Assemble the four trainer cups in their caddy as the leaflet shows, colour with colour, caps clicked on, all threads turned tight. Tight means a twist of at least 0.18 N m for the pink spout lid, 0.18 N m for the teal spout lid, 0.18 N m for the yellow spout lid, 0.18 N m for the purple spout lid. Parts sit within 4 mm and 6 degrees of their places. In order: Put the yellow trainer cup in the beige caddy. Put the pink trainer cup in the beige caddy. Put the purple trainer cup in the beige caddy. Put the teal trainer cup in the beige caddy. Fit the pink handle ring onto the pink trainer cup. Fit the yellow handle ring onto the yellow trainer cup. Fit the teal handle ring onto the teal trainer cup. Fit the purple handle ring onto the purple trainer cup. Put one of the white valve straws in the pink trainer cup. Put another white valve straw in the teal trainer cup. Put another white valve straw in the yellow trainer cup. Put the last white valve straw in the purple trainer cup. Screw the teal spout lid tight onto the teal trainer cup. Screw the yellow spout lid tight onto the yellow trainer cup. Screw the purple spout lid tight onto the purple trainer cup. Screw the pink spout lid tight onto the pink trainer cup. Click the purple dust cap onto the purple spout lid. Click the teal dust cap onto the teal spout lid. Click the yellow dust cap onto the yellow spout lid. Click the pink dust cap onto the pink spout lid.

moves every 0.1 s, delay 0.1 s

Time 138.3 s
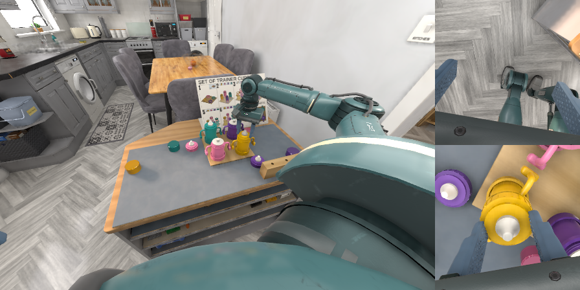C541 R532599380501600500417501556048e588547331 L385580263500600500572500570110e376527189 E462541

R500512500499554500500
R501512500499556500500
R501513500499557500500
R501514500499557500500
R500515500499557499500
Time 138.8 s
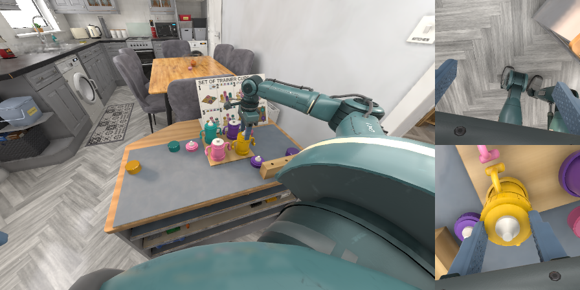C541 R532599380500600500501500600047e588548331 L385580263500600500572500570110e376527189 E462541

R500515500499557499500
R501516500499557500500
R501517499499557500500
R501518499499556499500
R501519499498556499500e500501500
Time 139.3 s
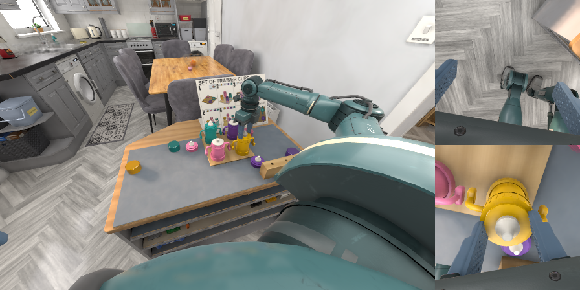C541 R532600380500600500579500561047e588548331 L385580263500600500572500570110e376527189 E462541

R501519499498557500500
R500520499498557500500
R500521499498556500500
R500522499498556500500
R500523499498556500500
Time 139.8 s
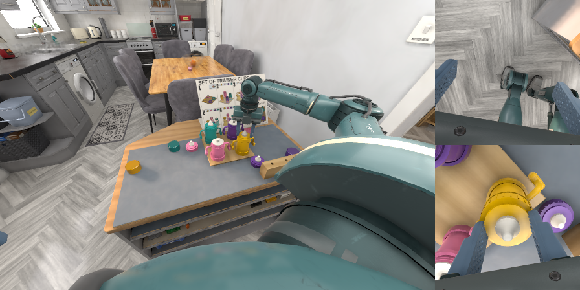C541 R532600381501600500590499457047e588548332 L385580263500600501572500570110e376527189 E462541

R500524499499557501500
R500524499499557501500
R500525499499555500500
R500526499499545500500
R500526500499534500500e501502499
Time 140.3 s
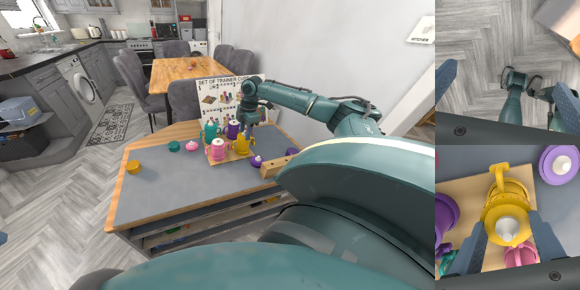C541 R532600381501600500517500401047e588549332 L385580263500600501572500570110e376527189 E462541

R500526500499519500500e501501499
hold
hold
hold
R501519499
R501513499
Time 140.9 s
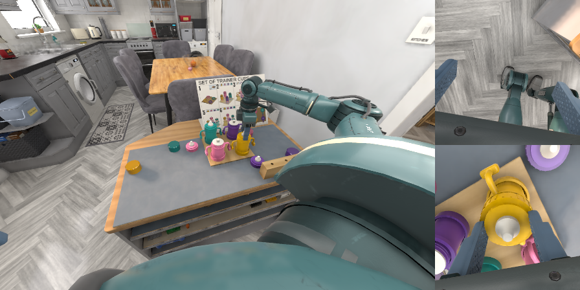C541 R532600380500600500501500400047e588548331 L385580263500600501572500570110e376527189 E462541

R500507499
R500501499
R501500499499496500500
R501500500499493500500
R500500500500494500500
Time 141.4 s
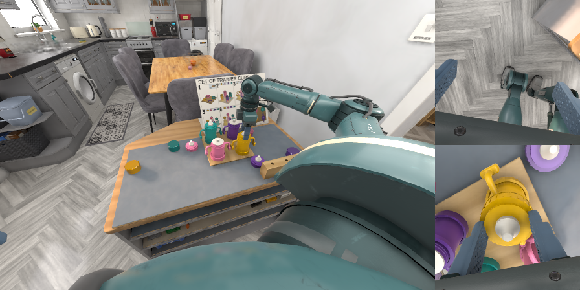C541 R532600379501600499506499400047e588548330 L385579262500600500572500570110e376526188 E462541

R499500500500497500517
hold
hold
hold
R500499500
